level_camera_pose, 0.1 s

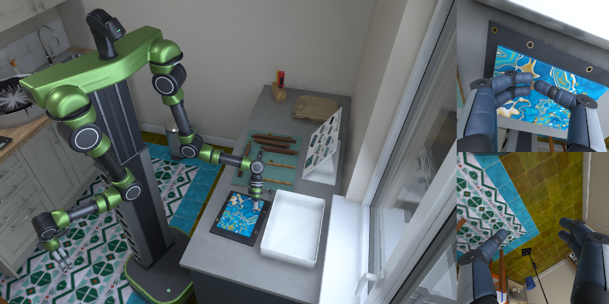R -744 1246 708, 17 94 -30, 75 -32 -58, 84, tips 0 -51 146, 12 50 147, -12 50 147. L 97 1376 1088, 1 100 1, -11 2 -99, 2, tips 0 10 130, 12 -8 130, -12 -10 131. Base. Camera 1443, -2 67 74, 100 3 0
R314812427517594470575468442084t500500500i500500500m500500500 L524844522501600501489502401002t500500500i500500500m500500500 B500500500

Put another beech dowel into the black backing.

L524844503500600501469501405001t500499500m500500499
